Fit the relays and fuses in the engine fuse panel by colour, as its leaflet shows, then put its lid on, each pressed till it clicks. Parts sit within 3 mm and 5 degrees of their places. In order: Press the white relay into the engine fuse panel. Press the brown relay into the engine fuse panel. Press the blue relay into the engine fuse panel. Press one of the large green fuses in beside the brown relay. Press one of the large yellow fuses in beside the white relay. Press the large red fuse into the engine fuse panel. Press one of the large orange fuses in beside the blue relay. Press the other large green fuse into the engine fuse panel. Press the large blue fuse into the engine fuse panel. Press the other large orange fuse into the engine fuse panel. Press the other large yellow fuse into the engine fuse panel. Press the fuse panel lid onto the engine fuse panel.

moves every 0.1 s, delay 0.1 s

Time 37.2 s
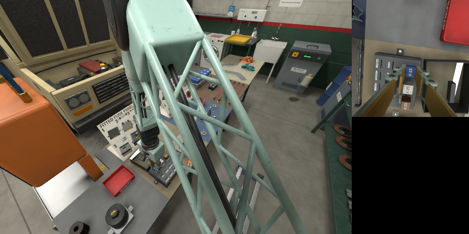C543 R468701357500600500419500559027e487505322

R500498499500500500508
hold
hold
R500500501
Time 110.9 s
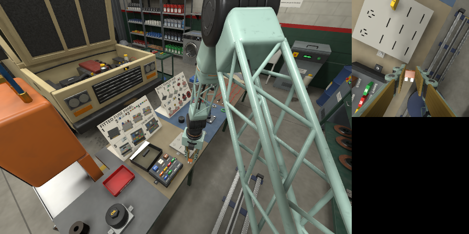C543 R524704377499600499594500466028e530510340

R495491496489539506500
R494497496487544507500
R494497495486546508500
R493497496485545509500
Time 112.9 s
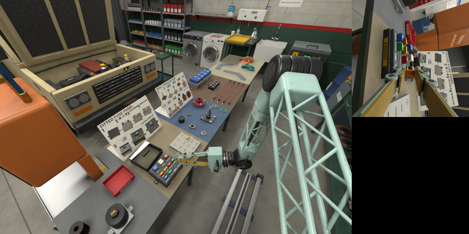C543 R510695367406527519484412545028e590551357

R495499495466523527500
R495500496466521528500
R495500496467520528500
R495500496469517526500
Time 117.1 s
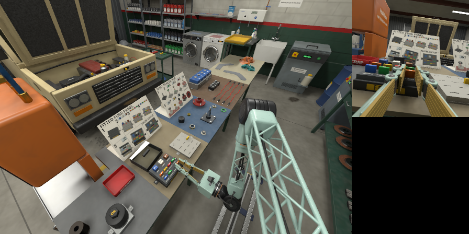C543 R506703364419499558558500581028e586599366

R499501501
R499500501
R500499500
hold
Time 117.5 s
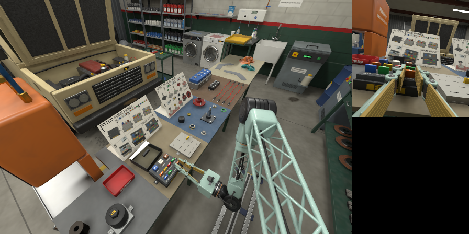C543 R506703364419501558558500581028e586598366

hold
R500499500501500500510
R500499500501500500508
hold
hold
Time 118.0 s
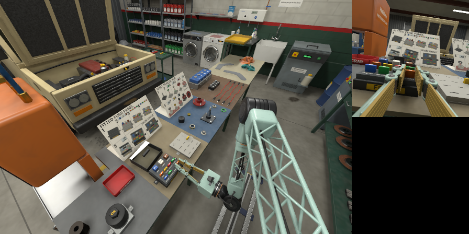C543 R506703363419500559559499581033e586598366

hold
hold
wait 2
R500494500
R500487500
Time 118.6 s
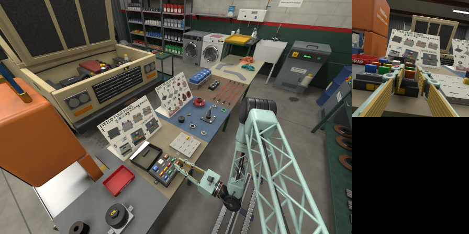C543 R506703363419500559559499581036e586598366

R500482501
R500481503500499499500
R502485510503493495500
R504491517507486489485
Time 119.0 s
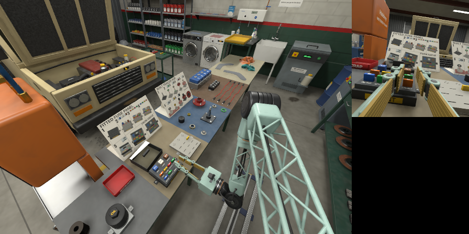C543 R506695364418501557557498582036e586590366

R506494524508480485500
R508493527508478482500
R509494529506476479500
R509496531503475476500
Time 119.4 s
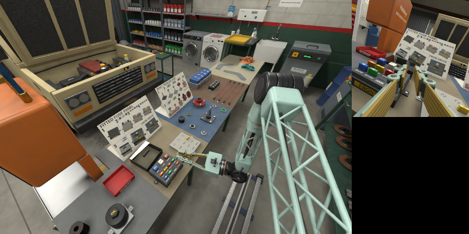C543 R508692375407513533530478593021e591567361

R509497532501476474500
R509498531500478472500
R508499529499481471500
R507500528499484471500
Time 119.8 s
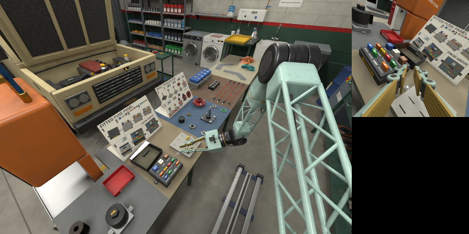C543 R512691388411545501487473595021e583543355

R506501527500486472500
R506503525501488472500
R506504524502489472500
R506504524504489473500
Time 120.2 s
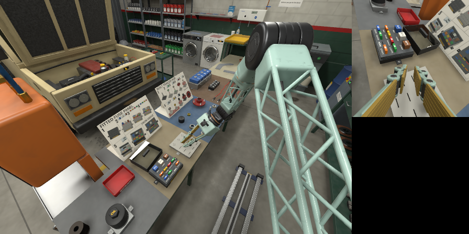C543 R515692399435574484459483590021e566529352

R506506525506488474500
R506508526509487475500
R507508527511486475500
R507509527513485477500
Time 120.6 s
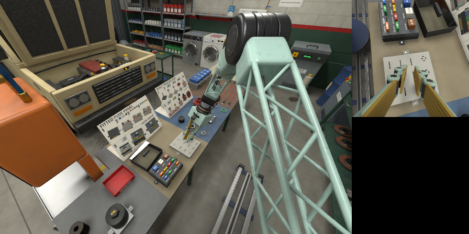C543 R519695410467593483439493579021e550525350

R506510526513484480500
R505510521511486483500
R504507516509489486500
R502505510507492490500
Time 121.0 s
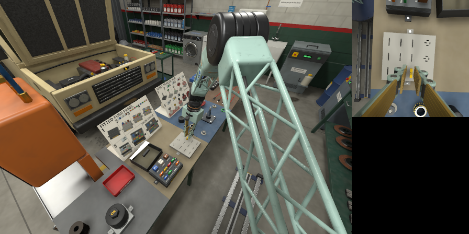C543 R522698421493600494423498563021e537524349

R501504504505495494500
R500503500
hold
hold
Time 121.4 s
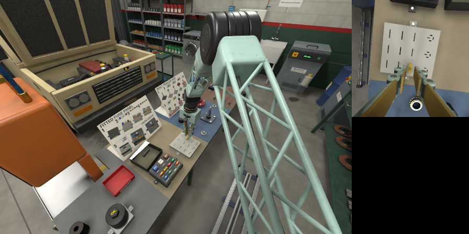C543 R522699424500600500419500558021e532524349

hold
hold
R501501499
hold
R500501499
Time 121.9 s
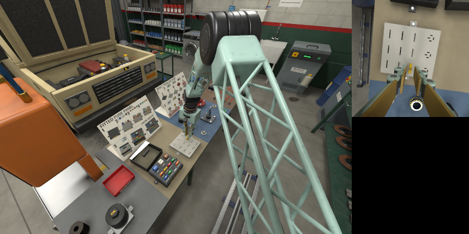C543 R522699423500600500419500558021e532524349

hold
hold
R500505500
R500510501
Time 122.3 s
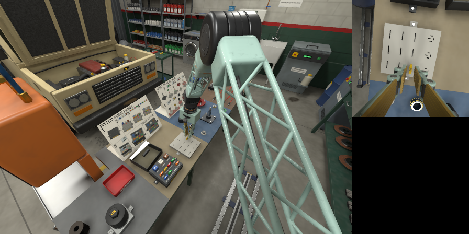C543 R522699423500600500419500558021e532524349

R500514501
R500513500
R500511500
R500508500
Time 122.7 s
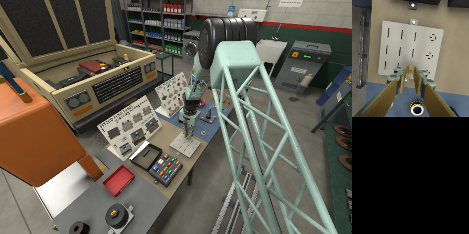C543 R522704423500600500419500558021e531527351

hold
hold
R500499500500500500479
R500500500
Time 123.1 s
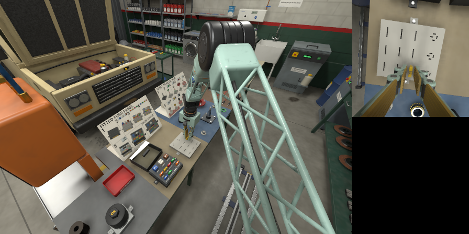C543 R522706423500600500419500558021e531529351

hold
hold
hold
hold
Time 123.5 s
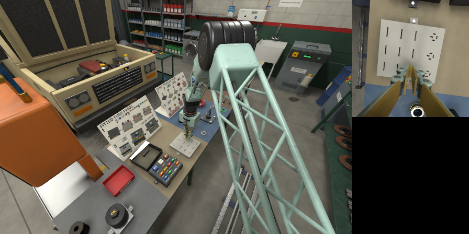C543 R522706423500600500419500558008e531529351

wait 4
R500499501
hold
hold
hold
R500495500
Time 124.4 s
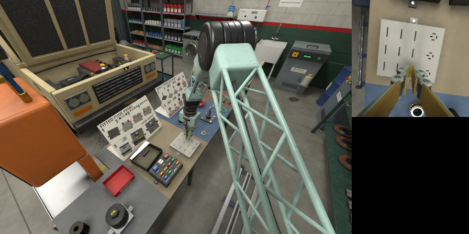C543 R522706423500600500419500558008e531529351

R499488499
R498481496
R496479490
R489479475
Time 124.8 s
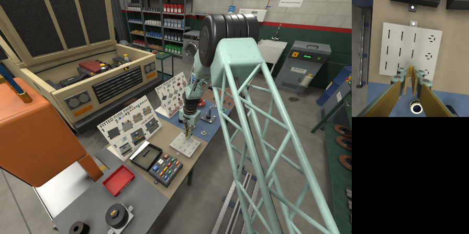C543 R522701422500600500419500558008e531525349

R482481457
R477483445
R475484440
R475486439
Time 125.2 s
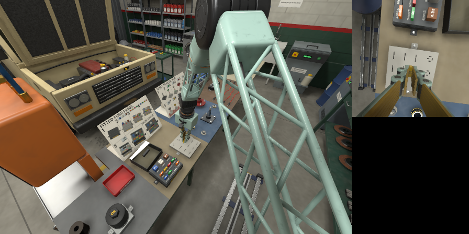C543 R514693404500600503419499559008e526511340

R475488438
R474490437
R475493438
R477497442
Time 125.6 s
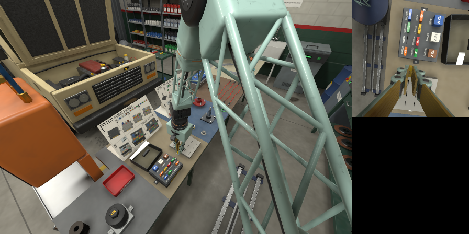C543 R503688377500600503419499558008e517498327

R480503450
R487515469
R494525487
R499524497
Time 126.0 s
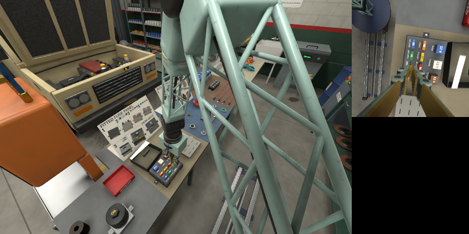C543 R496691359501600502419500558008e509494321

R500516500
hold
R500502500
hold
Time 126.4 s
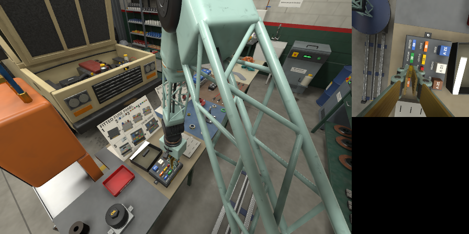C543 R496697359500600500419500558008e508499326

hold
hold
R500501501
hold
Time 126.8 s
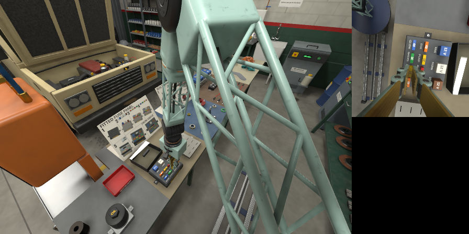C543 R496697359500600500419500558008e507499326

R500503501
R501504500
R500504500
R500503500
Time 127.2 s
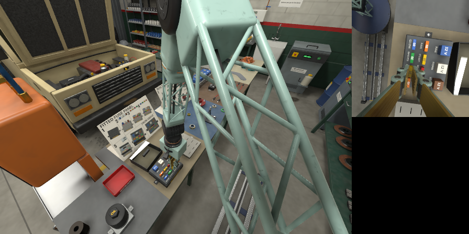C543 R496698359500600500419500558008e507500327

hold
hold
hold
R500504501
R500508501
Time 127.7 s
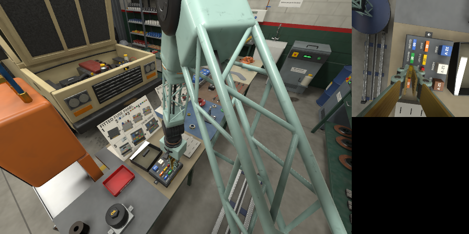C543 R496698359500600500419500558008e507501327

R500511501
R500511501
hold
hold
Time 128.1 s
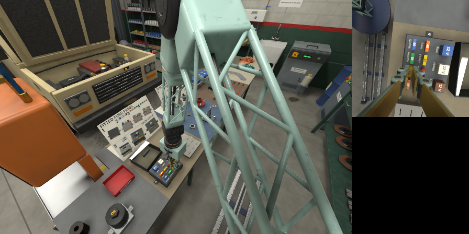C543 R496701359500600499419501558008e507503329

R500503500
R500500501
R500498500
R500497500
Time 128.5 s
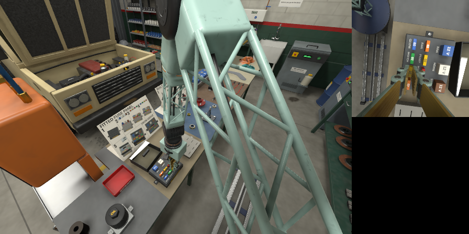C543 R496701359500600499419501558008e507503329

R500497500501500500500
hold
hold
R500498500501500500510
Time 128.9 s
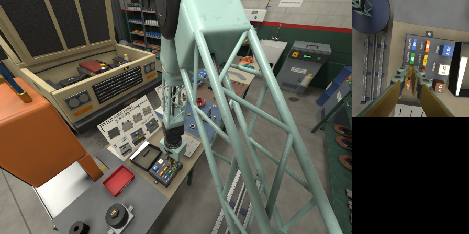C543 R496701359500600499419501559008e507503328

R500498500502500500508
hold
hold
R500500500
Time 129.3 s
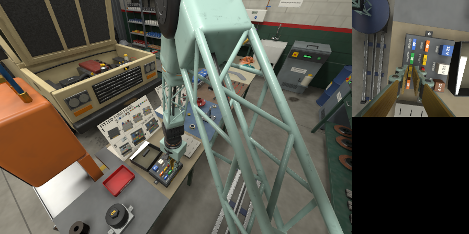C543 R496700359500600501419500559016e507502328

hold
hold
hold
R500494500
R500487500
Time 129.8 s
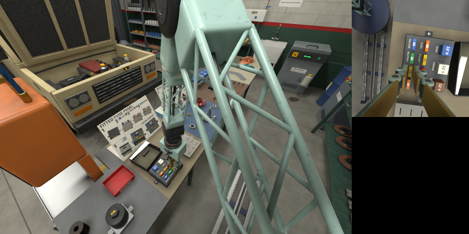C543 R496700359500600500419500559016e507502328

R499483500
R495483503
R483487510499499500500
R470491517499498500516
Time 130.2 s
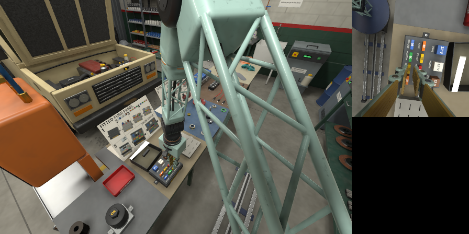C543 R494693360500600501419500559016e507497324

R457494524499497500500
R450494527500496500500
R447496530501496500500
R447500530501496501500
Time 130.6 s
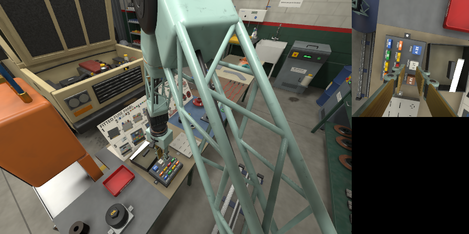C543 R475690370501600499416501555032e499499322

R451503527501497501500
R457505524501497501500
R465505520501497502500
R474505515
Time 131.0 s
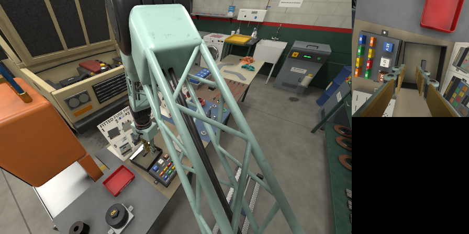C543 R456691381502600499414503550032e487508324

R483503510502499502500
R490502506502499502500
R496501502
hold
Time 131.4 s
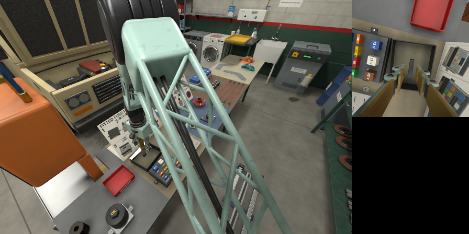C543 R449692385501600499413501549032e483512325

hold
R500500500
R500501500
R500505500
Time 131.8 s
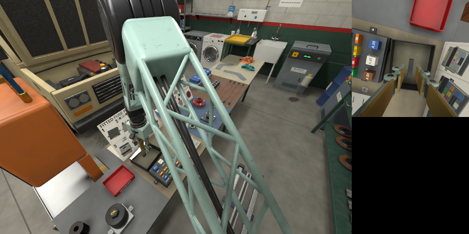C543 R449692385500600500413500549032e483512325

R500510499
R500515500
R500516500
R501513500
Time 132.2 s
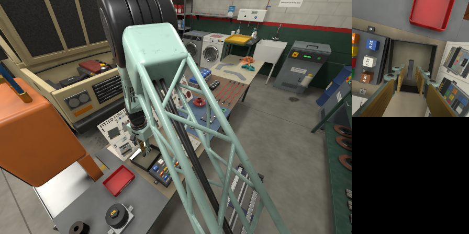C543 R449697385500600500413500549032e482515326

R500507500
R500502500
R500501500
R500501500500500500468
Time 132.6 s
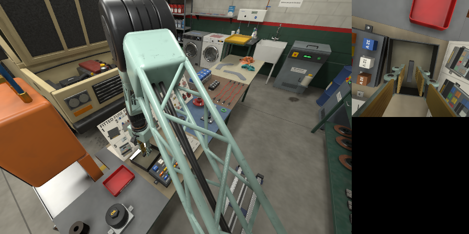C543 R449700385500600500413500549032e481517328

R500500500
hold
hold
hold
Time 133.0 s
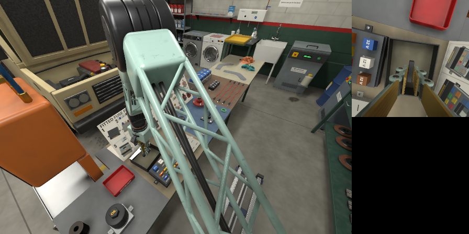C543 R449700385500600500413500549013e481517328

hold
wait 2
R500491500
R500481500
R500465499
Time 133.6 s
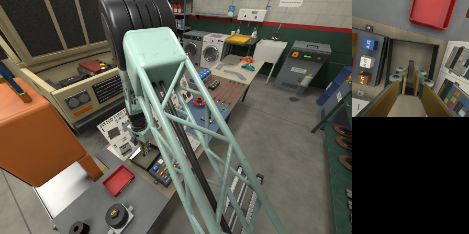C543 R449698385500600500413500549013e482516327

R503455498500501500500
R516455489500502500500
R533464479499503500500
R547480470499504500500
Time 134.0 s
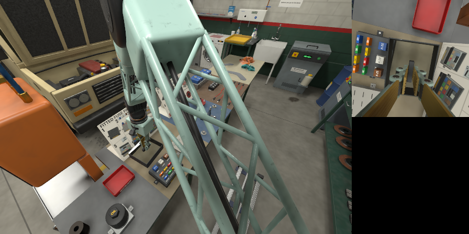C543 R453680382499600502414499551013e487503320

R553491465498505499500
R552501465498505498500
R546506469497504498500
R535512476497503498500
